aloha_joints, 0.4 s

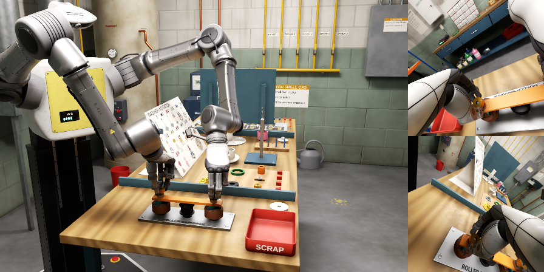R joints 115 24 -142 101 33 31 46, 523 54 876, 0 0 -100, -43 90 0, 20, tips 15 31 134, 26 66 135, 7 69 135, -11 46 60. L joints 105 51 -139 96 -25 0 144, 667 147 876, 0 -1 -100, -78 63 0, 20, tips 15 -31 134, 25 -68 135, 7 -67 135, -11 -46 61. Torso joints 680. Base. Camera 1366 -557 1324, -70 67 -26, 69 72 -1
[1.836, 0.894, -2.419, 1.669, -0.437, 0.000, 2.519, 0.20, 0.015, -0.031, 0.134, 0.025, -0.068, 0.135, 0.007, -0.067, 0.135, -0.011, -0.046, 0.061, 2.016, 0.425, -2.487, 1.755, 0.582, 0.545, 0.799, 0.19, 0.015, 0.031, 0.134, 0.026, 0.066, 0.135, 0.007, 0.069, 0.135, -0.011, 0.046, 0.060, 0.680, 0.000, 0.000, 0.000]

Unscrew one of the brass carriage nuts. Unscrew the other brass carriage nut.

[1.520, 0.944, -1.947, 1.374, -0.486, 0.639, 1.805, 0.23, 0.015, -0.029, 0.133, 0.025, -0.070, 0.135, 0.007, -0.070, 0.135, -0.011, -0.045, 0.061, 1.754, 0.681, -2.073, 2.052, 0.693, -0.279, 1.054, 0.23, 0.015, 0.030, 0.133, 0.025, 0.069, 0.135, 0.007, 0.071, 0.135, -0.011, 0.045, 0.061, 0.680, 0.000, 0.000, 0.000]
